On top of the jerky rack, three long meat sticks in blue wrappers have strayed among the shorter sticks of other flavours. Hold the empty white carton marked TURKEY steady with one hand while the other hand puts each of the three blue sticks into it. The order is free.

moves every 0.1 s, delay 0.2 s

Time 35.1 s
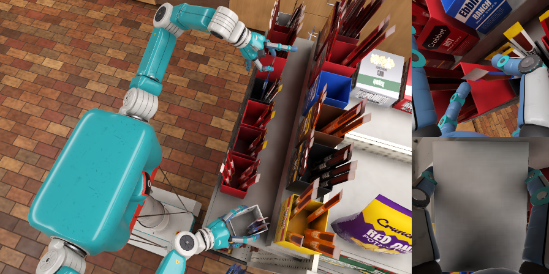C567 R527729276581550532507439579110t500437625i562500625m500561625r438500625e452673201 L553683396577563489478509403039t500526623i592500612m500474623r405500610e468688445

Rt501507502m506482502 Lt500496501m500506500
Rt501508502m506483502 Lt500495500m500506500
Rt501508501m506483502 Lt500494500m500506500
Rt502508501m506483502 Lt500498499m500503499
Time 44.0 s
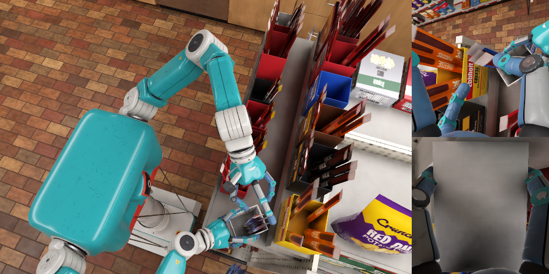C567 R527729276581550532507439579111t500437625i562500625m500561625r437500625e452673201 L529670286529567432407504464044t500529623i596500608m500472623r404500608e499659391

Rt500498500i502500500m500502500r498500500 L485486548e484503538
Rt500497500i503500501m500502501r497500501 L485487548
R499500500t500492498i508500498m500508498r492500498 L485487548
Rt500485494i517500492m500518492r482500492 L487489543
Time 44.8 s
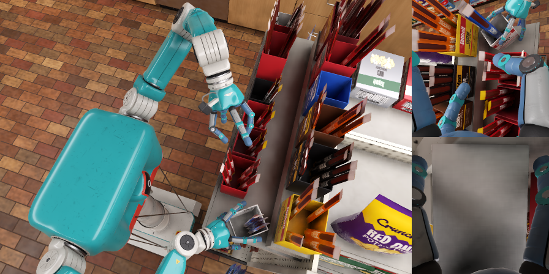C567 R526730276581550532507439579126t500417618i582500618m500583618r416500617e451673201 L518659323529567432407504464044t500529623i596500608m500472623r404500608e487664418

R475482491500500500500e477483492
R473481491m500499500r501500500
R472481491t500501500
R469481489
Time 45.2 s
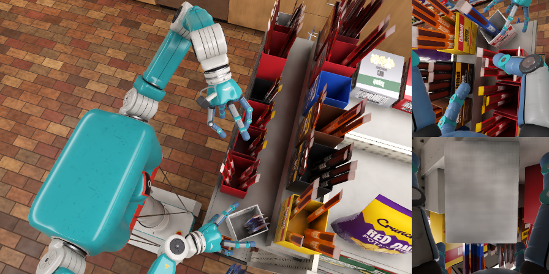C567 R518724272581550532507439579126t500417618i582500618m500582618r417500618e442666196 L517659324529567432407504464044t500529623i596500608m500472623r404500608e487664418

R464481487
R467484488
R478489493
R488493498e481484508
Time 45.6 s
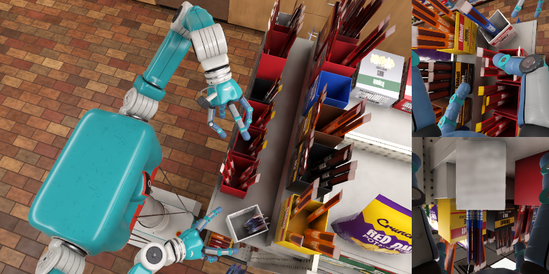C567 R504716267581550532507439579126t500418618i582500618m500582618r418500617e426662190 L518659324529568432407504464044t500529623i596500608m500472623r404500608e487664418

R492494499e473464526
R493495497e475467527
Re487485513
hold
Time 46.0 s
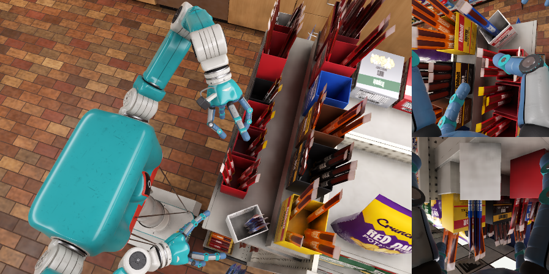C567 R498713265581550532507439579126t500418618i582500618m500582618r418500617e416652197 L518659324529568432407504464044t500529623i596500608m500472623r404500608e487664418

hold
hold
hold
R498498501
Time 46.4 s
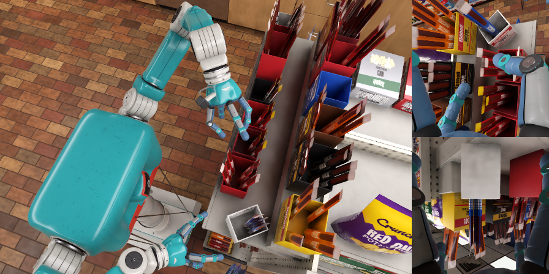C567 R498713264580550532507439579126t500418618i582500618m500582618r418500617e415651198 L518659324529568432407504464044t500529623i596500608m500472623r404500608e487664418

R498498501e499495505 L498498501
Re499495505
hold
hold
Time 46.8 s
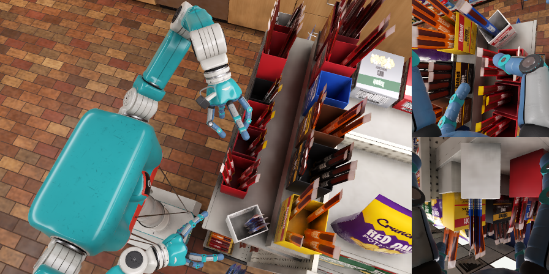C567 R497713264581550531507439579126t500418618i582500618m500582618r418500617e415650199 L517658324529567432407504464044t500529623i596500608m500472623r404500608e487664418

hold
hold
hold
L499499501
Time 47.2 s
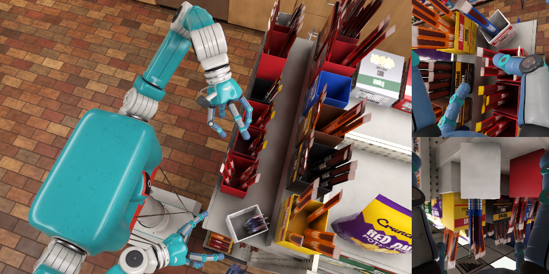C567 R498713265581550531507439579126t500418618i582500618m500582618r418500617e415650199 L517659324529568432407504464044t500529623i596500608m500472623r404500608e487664418

hold
hold
hold
hold
